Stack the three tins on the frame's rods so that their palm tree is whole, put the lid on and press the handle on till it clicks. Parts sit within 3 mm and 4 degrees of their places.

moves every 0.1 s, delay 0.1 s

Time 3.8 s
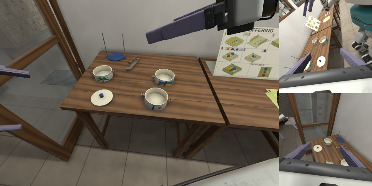C547 R519525333429546553561502579128e611555300 L430556300577552537513543411128e371550206 E486547

hold
L498503497499498500500
L496508492498496500500e501495483
L494512488497494499500e505512482
L491514484495492498500e511535485
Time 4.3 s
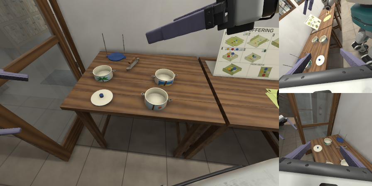C547 R519525333429546553561502579128e611555300 L429559297575552539518541411128e371551201 E486547

L488515482494490499500e515541485
L486513479494489499500e518537482
L482509471493487498500
L478507465492485498500
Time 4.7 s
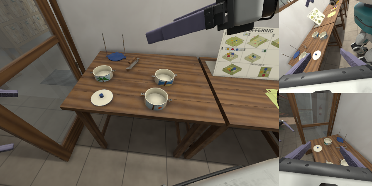C547 R519526333429546553561502579128e611555300 L422564287569554547535532412128e380569192 E486547

L477505462491484499500
L478506463490485498500
L480511467490485498500
L482518471491485498500
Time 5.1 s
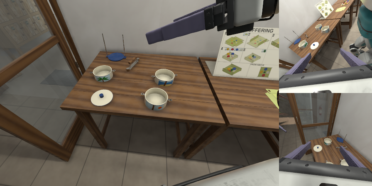C547 R519526333429546553561502579128e611555300 L413568271558559556557520420128e391579182 E486547

L485526476491484498500e527511472
L487533480491484498500e528504467
L489539484491485498500e531505471
L491541487491485498500
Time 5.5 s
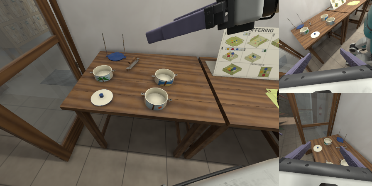C547 R519525333429546553561502579128e611555300 L407579263547565560573509432128e400582172 E486547

L492538490492487499500
L493531491494489499500
L496521494496493499500
L498512497497496500500
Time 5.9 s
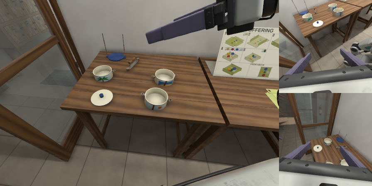C547 R519525333429546553561502579128e611555300 L404594259538569561585501447128e414586165 E486547

L499505499
hold
hold
B500500502
B500500510
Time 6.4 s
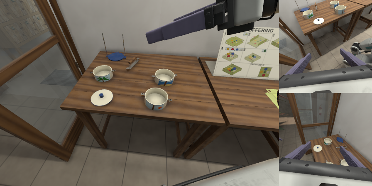C547 R519525333429546553561502579128e611555300 L404596258536571560586500448128e416586164 E486547

B500500524
R499500500 L500500499 B500500538
B500500550
R499500500 B500500559
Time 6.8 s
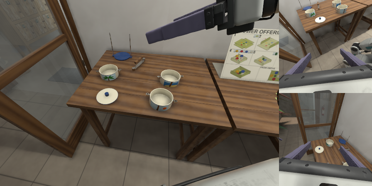C547 R519525333429546553561502579128e611555300 L404596258536571560586500448128e416586164 E486547

L499500500 B500500567
L499500499500499500500 B500500571
B500500573
B500500572
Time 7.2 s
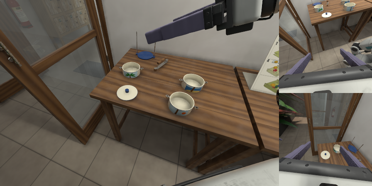C547 R519525333429546553561502579128e611555300 L403596258536571561586500449128e416586163 E486547

B500500568
B500500562
B500500553
L500500501 B500500541
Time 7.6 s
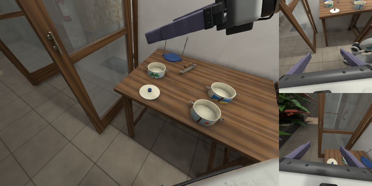C547 R519525333429546553561502579128e609555302 L403596258536571561586500449128e417586162 E486547

B500500528
L501500501 B500500514
R501500500 L501500501500501500500 B503500504
B511500499
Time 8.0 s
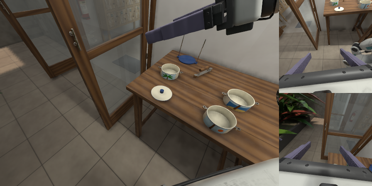C547 R519525333429546553561502579128e611555301 L404596258536571561586500449128e416586164 E486547

B523500499
R500501502 B534500500
B544500500
B552500500
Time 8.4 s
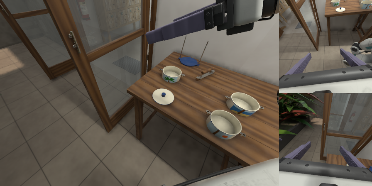C547 R519525333429546553561502579128e610555303 L404596258536571561586500448128e415586166 E486547

B558500500
B563500501
B566500501
B566500500
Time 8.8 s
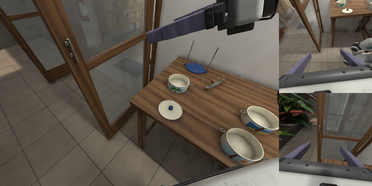C547 R519525333429546553561502579128e611555300 L404596258536571561586500448128e416586164 E486547

B564500500
B560500500
B555500500
B548500500
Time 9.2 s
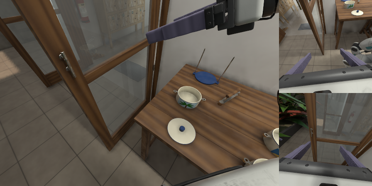C547 R519525333429546553561502579128e610555303 L404596258536571560586500448128e415586166 E486547

B539500500
B528500500
B518500500
hold
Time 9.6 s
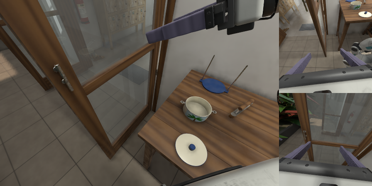C547 R519525333429546553561502579128e611555300 L404596258536571560586500448128e416586163 E486547

B501500492
B499500477
B500500460
L501500502 B500500447
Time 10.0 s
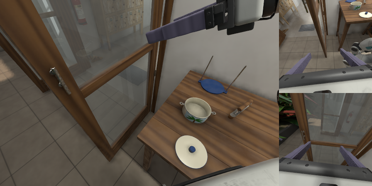C547 R519525333429546553561502579128e613555298 L404596258536571561586500448128e415586166 E486547

R501500500 B500500438
B500500433
R501500500 B501500432
B501500436
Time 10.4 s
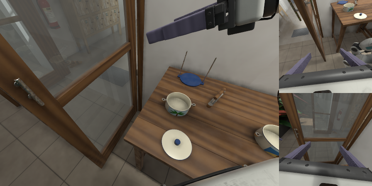C547 R519525333429546553561502579128e611555300 L404596258536571561586500448128e415586164 E486547

B500500445
B500500457
B500500471
R498500500 B500500487
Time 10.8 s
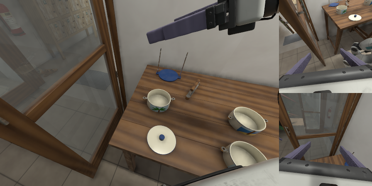C547 R520525333429546553561502579128e612555299 L404596258536571560586500448128e415586165 E486547

R498500500 L499500499
hold
hold
hold
